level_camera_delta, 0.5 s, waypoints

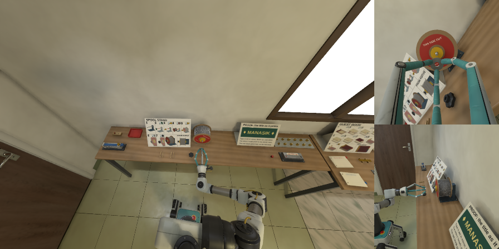R 123 1015 491, 5 0 100, -1 100 0, 27, tips 0 -18 199, 18 10 199, -17 10 200. Base. Camera 1905, 0 79 61, 100 0 0

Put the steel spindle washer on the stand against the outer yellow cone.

R509496531501502499486t500507498i491495497m511494497 B500500500
